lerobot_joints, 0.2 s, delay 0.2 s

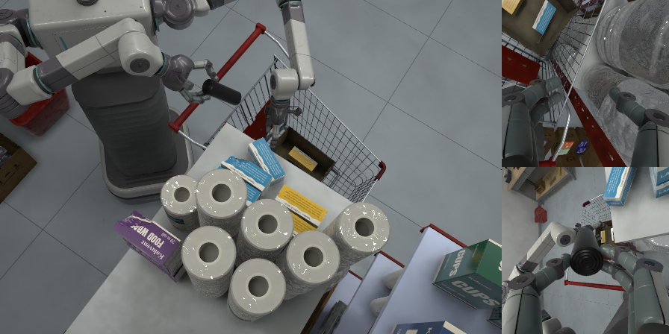R joints 115 -2 -68 88 104 -67 157, 378 302 1470, 6 69 -72, 56 -62 -55, 34, tips 0 -26 145, 12 26 146, -12 25 146. L joints 66 110 -78 112 -77 52 -15, 400 514 1091, 40 -14 -90, 89 -18 42, 63, tips 0 41 145, 12 -40 146, -12 -40 147. Torso joints 374. Camera 1011 217 2592, -32 13 -94, 20 98 6
{"right_j1.pos": 114.9, "right_j2.pos": -2.1, "right_j3.pos": -68.0, "right_j4.pos": 88.0, "right_j5.pos": 103.8, "right_j6.pos": -67.1, "right_j7.pos": 156.8, "right_grip.pos": 27, "right_thumb_x.pos": 0.0, "right_thumb_y.pos": -25.7, "right_thumb_z.pos": 144.7, "right_index_x.pos": 11.5, "right_index_y.pos": 26.2, "right_index_z.pos": 146.3, "right_middle_x.pos": -11.5, "right_middle_y.pos": 24.9, "right_middle_z.pos": 146.2, "left_j1.pos": 66.0, "left_j2.pos": 110.4, "left_j3.pos": -78.4, "left_j4.pos": 111.5, "left_j5.pos": -76.8, "left_j6.pos": 51.5, "left_j7.pos": -15.3, "left_grip.pos": 50, "left_thumb_x.pos": 0.0, "left_thumb_y.pos": 40.7, "left_thumb_z.pos": 145.1, "left_index_x.pos": 11.5, "left_index_y.pos": -39.6, "left_index_z.pos": 146.4, "left_middle_x.pos": -11.5, "left_middle_y.pos": -39.7, "left_middle_z.pos": 146.6, "t1.pos": 373.5}

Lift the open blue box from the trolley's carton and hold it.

{"right_j1.pos": 114.7, "right_j2.pos": -2.0, "right_j3.pos": -68.1, "right_j4.pos": 88.2, "right_j5.pos": 103.7, "right_j6.pos": -66.9, "right_j7.pos": 156.9, "right_grip.pos": 15, "right_thumb_x.pos": 0.0, "right_thumb_y.pos": 3.5, "right_thumb_z.pos": 132.1, "right_index_x.pos": 11.5, "right_index_y.pos": 2.2, "right_index_z.pos": 138.3, "right_middle_x.pos": -11.5, "right_middle_y.pos": 1.9, "right_middle_z.pos": 138.2, "left_j1.pos": 60.6, "left_j2.pos": 102.9, "left_j3.pos": -83.2, "left_j4.pos": 105.7, "left_j5.pos": -92.1, "left_j6.pos": 44.0, "left_j7.pos": -16.7, "left_grip.pos": 50, "left_thumb_x.pos": 0.0, "left_thumb_y.pos": 40.4, "left_thumb_z.pos": 145.1, "left_index_x.pos": 11.5, "left_index_y.pos": -39.9, "left_index_z.pos": 146.5, "left_middle_x.pos": -11.5, "left_middle_y.pos": -39.6, "left_middle_z.pos": 146.6, "t1.pos": 374.4}
